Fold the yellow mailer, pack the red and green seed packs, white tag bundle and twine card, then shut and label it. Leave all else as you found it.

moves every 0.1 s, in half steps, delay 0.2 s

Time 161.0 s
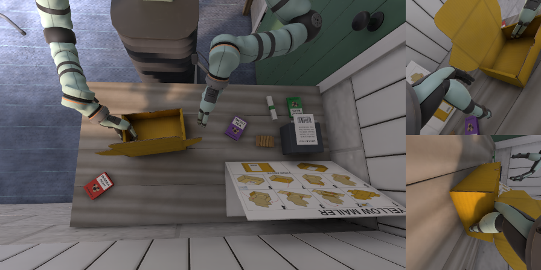C578 R442679280500578437600500500004t507543603i517558604m504561604e387659368 L512654301499600497525503597070t513502605i518419605m504419606e584622358

hold
hold
R500506498t509524488i500487497 L528500504500484500500t500505500i500496500m500496500
R500500498t508523489i500488497m500495499 L559500510500468500500i500495500
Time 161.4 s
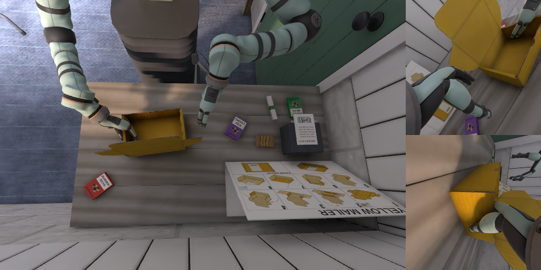C578 R442679280500578437600500500004t507543603i517558604m503560604e387659367 L512654301499600497523503597070t513502605i518419605m504419606e584622358

R502498500498508500500t508522490i500489497 L571502516500462500500m500496500
R502500500498518500500t507521490m500495499 L571502516502462500500
R502500502498520500500t507520491 L569502516502462500500t500501500
R502500504500520500500t507519491i500489497 L569502516500462500500
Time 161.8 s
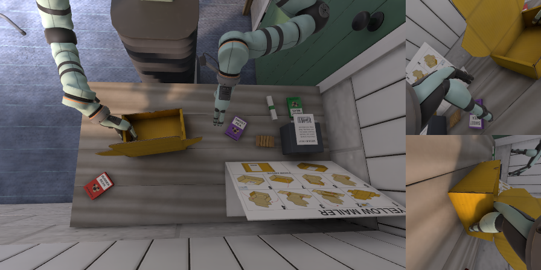C578 R443678280495578437600500492004t508543603i517559604m503562605e388660369 L528655304499600497494503600079t513506605i518414605m504415606e591618366

R500508502 L567500516500464500500
R498514502500504502500t505514494i500492498m500495499 L567502516502462498500
R498514502t502505499i500497500m500498500 L567502514502462498500
Rt501499500i500501500m500501500 L569502512500462500500
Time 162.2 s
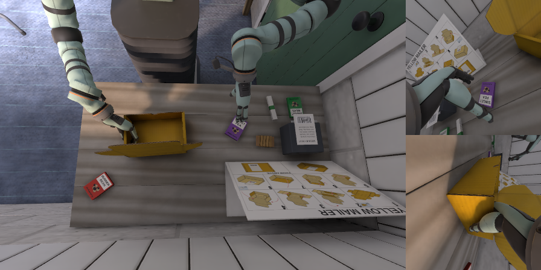C578 R443679280491578438599499485004t507543603i518559604m503562605e391661371 L542656307499600498469502595080t513507604i518414605m504414606e596612374

R498512500t502499500i500502500m500502500 L569502512500462500500
R502510498t502498500i500502500m500502500 L567502514502464498500
R504510500t502498500i500503500m500503500 L567502514502464498500
R504510500t502493500i500506500m500506500 L567502514502462500500
